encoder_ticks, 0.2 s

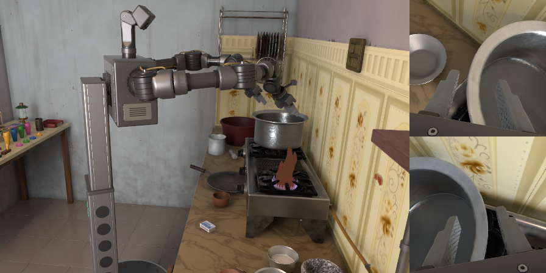R joints 97 21 -95 62 -56 -19 -56, 809 -211 1231, 68 3 -73, 4 -100 0, 46. L joints 98 1 -97 51 -62 -24 -42, 796 68 1232, 69 3 -73, 4 -100 0, 46. Torso joints 911. Base. Camera -231 -1581 1611, 37 88 -30, 93 -38 2
3153,2288,965,2753,1409,1830,1413,46,3163,2064,946,2632,1342,1780,1572,46,911,0,0,2048

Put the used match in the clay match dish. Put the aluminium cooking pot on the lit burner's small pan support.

3139,2275,958,2719,1432,1838,1392,46,3148,2048,935,2589,1366,1787,1552,46,911,0,0,2048
